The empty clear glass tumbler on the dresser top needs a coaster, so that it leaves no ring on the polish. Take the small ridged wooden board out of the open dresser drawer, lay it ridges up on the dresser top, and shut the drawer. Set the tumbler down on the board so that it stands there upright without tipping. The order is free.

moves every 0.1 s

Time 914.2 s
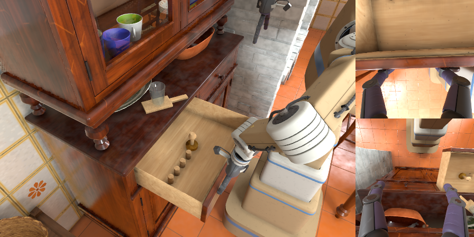C545 R594626504500600500447500415126t500426646i500574647e637539535 L544700372484598510553500585089t500553646i500448646e559588328

L460499525506500510500
L454498529507500512500
L451498530507500513500
L452498530508500513500t500499499
L451498530508500513500
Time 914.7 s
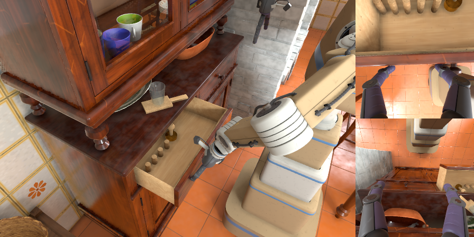C545 R594626504500600500447500415126t500426646i500574647e637539534 L520700387466591522553500585088t500553646i500448646e553592336

L454498529507500513500
L453498529507500513500
L453498529507500513500t500500501
L454498529507500512500e489516529
L460498526506500511500e491516529
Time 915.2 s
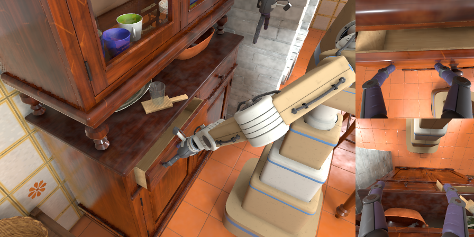C545 R594626504500600500447500415126t500426646i500574647e637539535 L495700402447578533553500585087t500552646i500448646e548600348

L468498521505500509500
L480499513503500506500t500501500
L490498507502500504500
hold
hold
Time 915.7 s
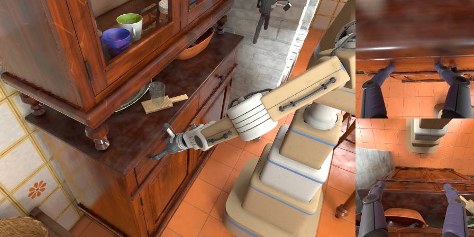C545 R594626504500600500447500415126t500426646i500574647e637539535 L484700409440571537553500585088t500553646i500448646e546604355

L501498501
L500498501i500499501
L499498501
hold
L499499501
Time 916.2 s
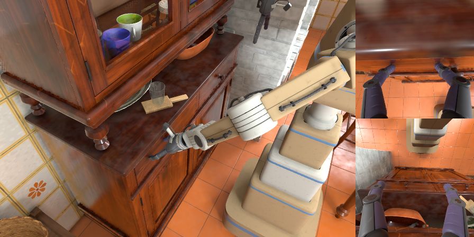C545 R594626504500600500447500415126t500426646i500574647e637539534 L484700409440571537553500585088t500553646i500448647e546605355

L499499501i500499500
hold
L500498501
L499498502t500499500
hold
L501498500i500499500
hold
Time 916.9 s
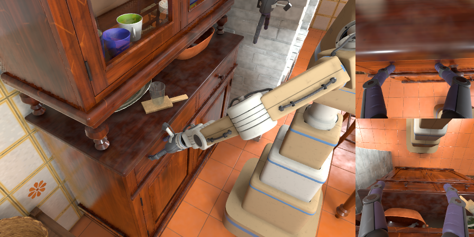C545 R594626504500600500447500415126t500426646i500574647e637539534 L484700409440571537553500585088t500553646i500448647e546605356

hold
hold
Li500499499
hold
L503497499
L510494495
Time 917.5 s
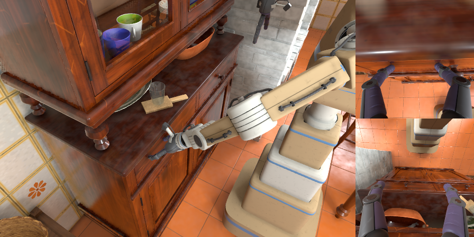C545 R594626504500600500447500415126t500426646i500574647e637539534 L484700409440571537553500585089t500552646i500447646e546604355

L519490490
L529485484i500501501
L535482480
L537481479
L533482481e508481478
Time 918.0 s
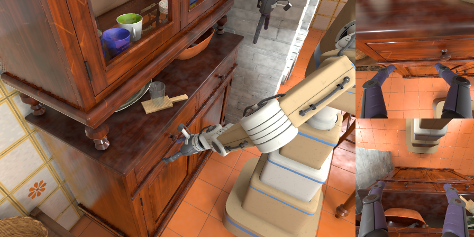C545 R594626504500600500447500415126t500426646i500574647e637539535 L499692400440571537553501585088t500552646i500448647e551598341

L526486485e502481489
L517490490e498484497
L509495495e498491500
hold
hold
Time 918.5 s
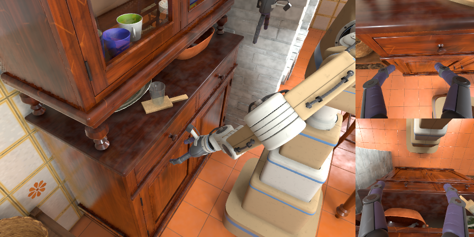C545 R594626504500600500447500415126t500426646i500574647e637539534 L505689396440571537553500585088t500552646i500448647e551591338

hold
hold
hold
hold
hold
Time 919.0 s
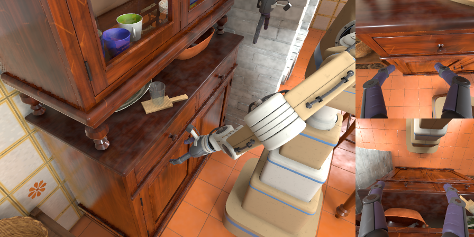C545 R594626504500600500447500415126t500426646i500574647e637539535 L505689396440571537553500585088t500552646i500448647e551591338

hold
hold
hold
hold
hold
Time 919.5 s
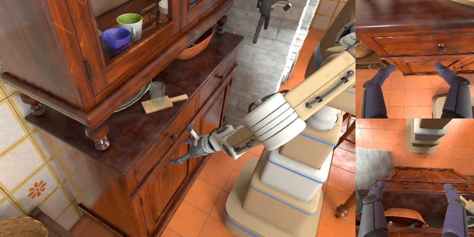C545 R594626504500600500447500415126t500426646i500574647e637539534 L505689396440571537553500585088t500552646i500448647e551591338

done
